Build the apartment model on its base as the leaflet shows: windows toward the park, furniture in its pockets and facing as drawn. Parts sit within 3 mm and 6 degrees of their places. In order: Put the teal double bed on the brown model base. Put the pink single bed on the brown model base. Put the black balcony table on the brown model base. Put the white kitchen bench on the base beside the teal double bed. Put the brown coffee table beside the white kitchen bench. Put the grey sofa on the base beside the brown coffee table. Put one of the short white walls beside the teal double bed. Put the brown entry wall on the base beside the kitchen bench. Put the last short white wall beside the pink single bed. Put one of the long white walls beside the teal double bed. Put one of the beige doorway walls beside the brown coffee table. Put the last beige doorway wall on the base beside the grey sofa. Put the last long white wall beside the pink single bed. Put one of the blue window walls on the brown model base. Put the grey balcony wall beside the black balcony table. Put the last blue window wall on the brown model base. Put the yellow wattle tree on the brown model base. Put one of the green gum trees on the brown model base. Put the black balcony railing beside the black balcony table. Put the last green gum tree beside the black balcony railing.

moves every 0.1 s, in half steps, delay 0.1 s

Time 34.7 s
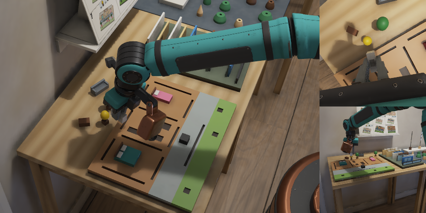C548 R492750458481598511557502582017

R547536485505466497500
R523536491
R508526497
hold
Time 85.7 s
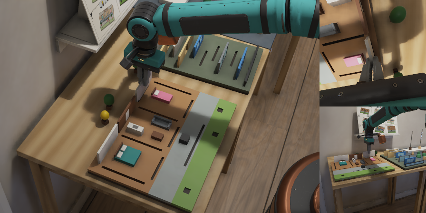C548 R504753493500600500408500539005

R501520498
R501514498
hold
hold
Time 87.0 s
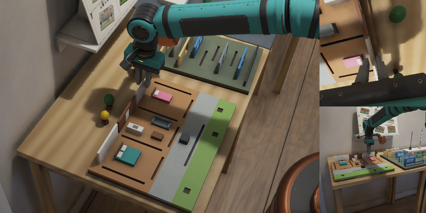C548 R505750494500600500408500539018

R543464582
R555480602500498500500
R562492616
R565496621501498498500
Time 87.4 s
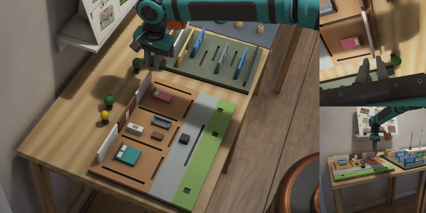C548 R513746510500600500407500538018

R565496621501498498500
R565498621501496498500
R565498618
R563500614
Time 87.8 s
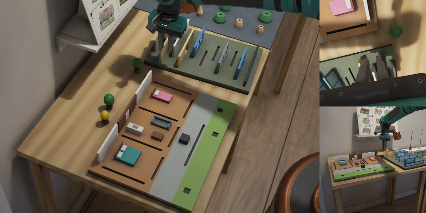C548 R523746531500600499407500536018

R555502602503498500500
R546504584
R535506564
R526508543
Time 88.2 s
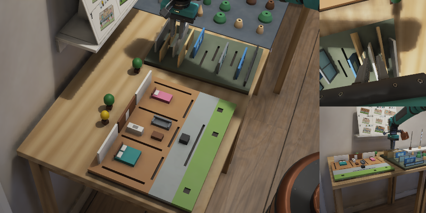C548 R531747546500600500406500535018

R515508526
R508504509500500500500
hold
hold
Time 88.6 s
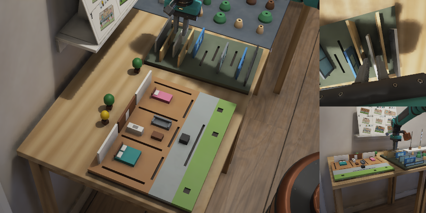C548 R533748550500600500406500535018

hold
R501514498
R501532498
R501542498
R501536498
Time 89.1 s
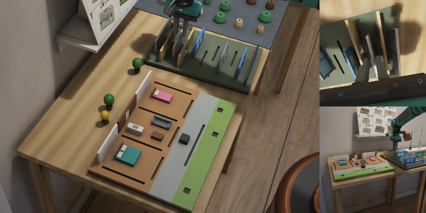C548 R533752550500600500406500535018

R501520498
hold
R501500498
R501498498500498500482
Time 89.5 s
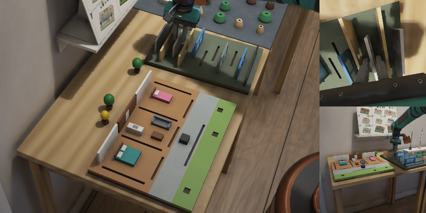C548 R533756550500600500406500535018

hold
hold
hold
R501494498
R501480498
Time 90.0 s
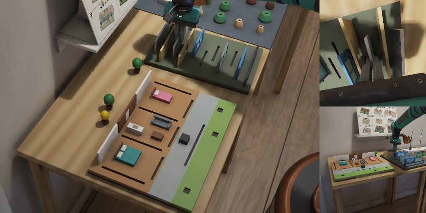C548 R533756550500600500406500534005

R501462498
R501440493
R499428489502498501500
R496436480500494500500
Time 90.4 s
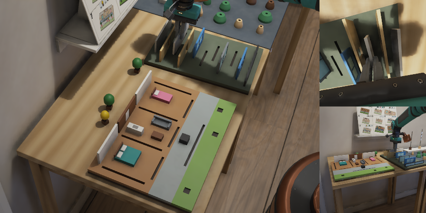C548 R533750549500600500406500534005

R495452475500492500500
R497474479
hold
hold
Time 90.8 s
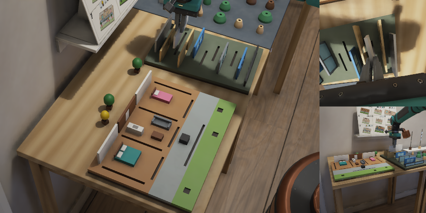C548 R532742546500600500405500531005

hold
R495488478500492500500
R491480453500486500500
R482474416500474500500
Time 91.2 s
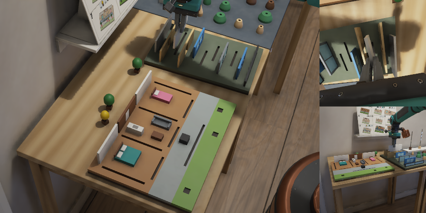C548 R531741543500600500404500527005

R476474390499466502500
R470478372499458502500
R469482363497456500500
R469486361497456500500
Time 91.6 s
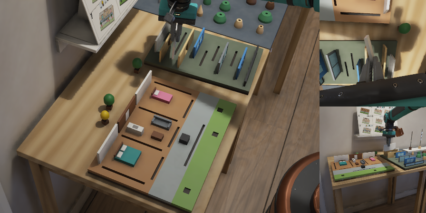C548 R527738524500600500400500506005

R468488359497456500500
R468488359497456500500
R468488359497454500500
R468488359497454500500
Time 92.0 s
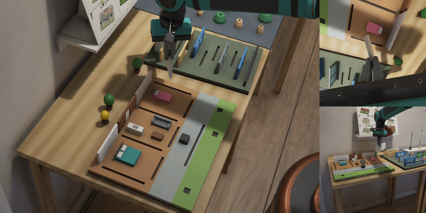C548 R521736500501600499402501480005

R468488359497454500500
R468488359497456500500
R468488359497456500500
R468488359497456500500
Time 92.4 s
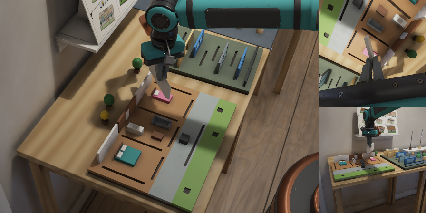C548 R516735477501600498411501455005

R468490359497456500500
R468490359497456500500
R468490362497454500500
R466490361497454500500
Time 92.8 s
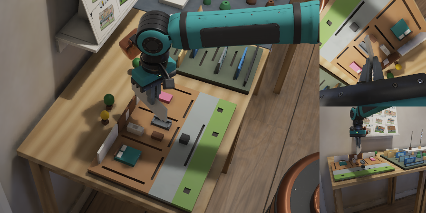C548 R509733450502600498428500430005

R466490361496454499500
R468494359497456497500
R469500363498456499500
R472514373498460499500
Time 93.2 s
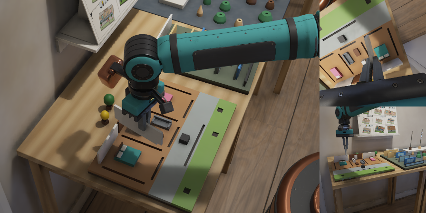C548 R505732430504600498446501416005

R474530391497464500500
R483558425497476500500
R490580460
R498578487
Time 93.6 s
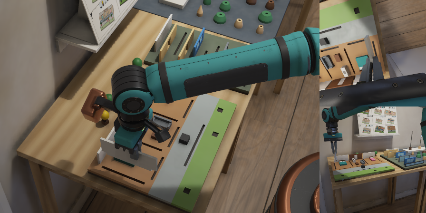C548 R501743414505600498461500408005

R500562497
R503536500
hold
R502502501
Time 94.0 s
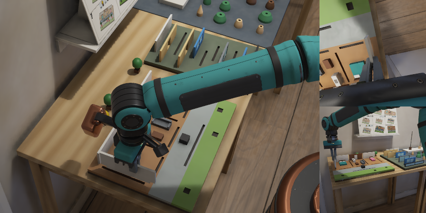C548 R501749414505600498461500408005

hold
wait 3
R502496504
hold
hold
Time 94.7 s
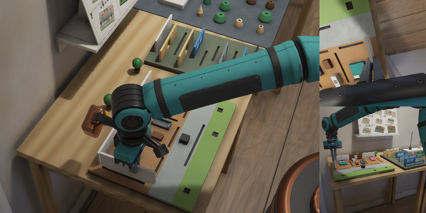C548 R501749414504600498461500408005

R503498503
hold
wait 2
R499504502500498500500
R495512503
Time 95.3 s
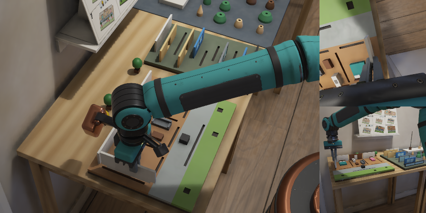C548 R501750415504600498461500408005

R493516505
R496514505
R495508506
R492502506500500500500
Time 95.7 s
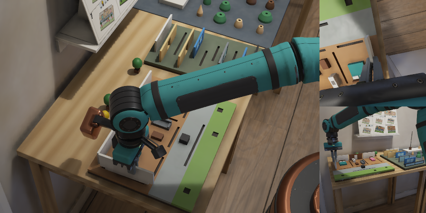C548 R500752415505600498462500408005

R486500507
R486498507
R493502505502500504500
R499506502502500507500
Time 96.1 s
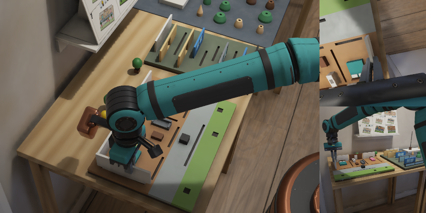C548 R497753416504600498462500408005

R503510500503500508500
R503512500503500508500
R503510500
hold
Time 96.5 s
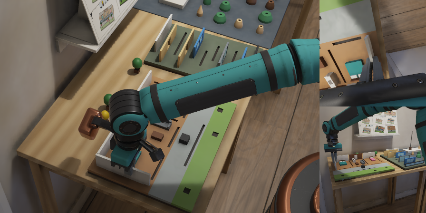C548 R498755416500600500462500408005

hold
hold
R502502501500500500514
R502502501500500500513
R502500501
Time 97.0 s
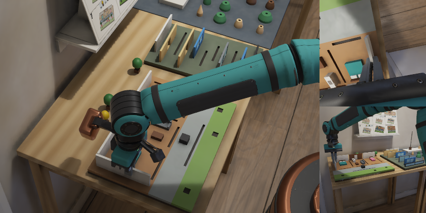C548 R498755416500600500462500408018

hold
R503484500
R502466501
R503438505500502500500
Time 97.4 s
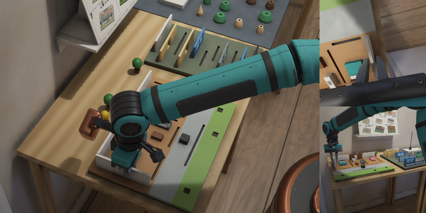C548 R498754416500600500462500408018

R507414514500504500500
R514414539500514500500
R526432572500526500500
R535458604500536500500
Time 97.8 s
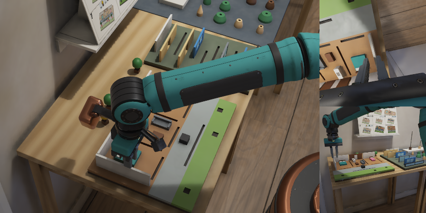C548 R499742419500600500458500409018

R542480623500544500500
R544492630500546500500
R546502631500548500500
R546506631500546500500
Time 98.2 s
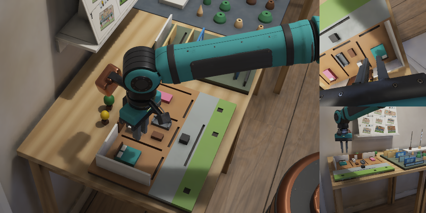C548 R506739442500600499434499425018

R546508631503548500500
R545508633503548500500
R545508633503548500500
R545510633501546498500
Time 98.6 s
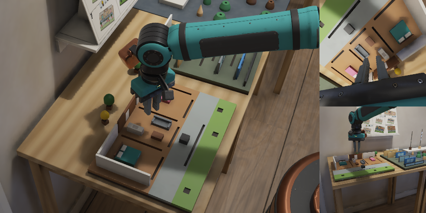C548 R513741464500600499415499447018

R545508633501546498500
R547508632501546498500
R547508632503548500500
R546508631503548500500
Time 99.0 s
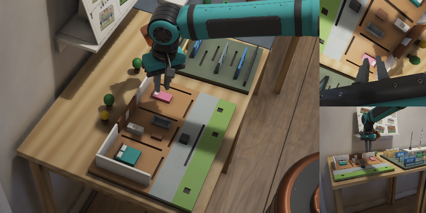C548 R520742484500600499405500468018

R544508630503548500500
R543510631502548501500
R546510631502546501500
R546508631501546498500
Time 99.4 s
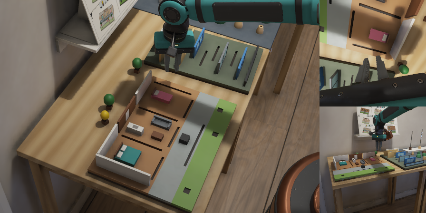C548 R528744509499600499400499500018

R546508628501546498500
R541510619501542498500
R535510604503538500500
R528512582503530500500
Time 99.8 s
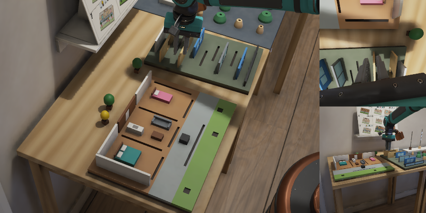C548 R534746528500600499402500522018

R522512558503522500500
R514512536501512498500
R509506518501506498500
hold
